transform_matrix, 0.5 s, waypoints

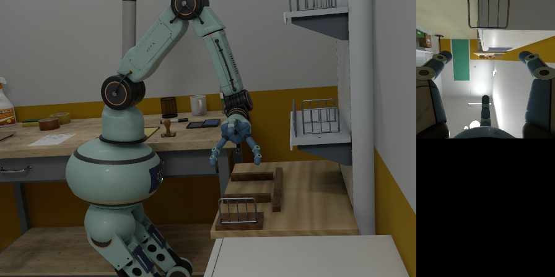R 374 -284 964, 1 -92 -40, 87 -18 45, 129, tips 0 -73 146, 63 36 147, -63 36 147. Base. Camera 563 -1673 1337, -18 96 -23, 98 16 -9
matrix: 0.489 0.872 0.012 0.374 0.350 -0.184 -0.918 -0.284 -0.799 0.453 -0.396 0.964; gripper: 0.129; thumb: 0.000 -0.073 0.146; index: 0.063 0.036 0.147; middle: -0.063 0.036 0.147
base: 0.000 0.000 0.000

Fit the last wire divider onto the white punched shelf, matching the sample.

matrix: 0.495 0.869 0.003 0.383 0.448 -0.253 -0.858 -0.354 -0.745 0.426 -0.514 0.883; index: 0.063 0.037 0.147
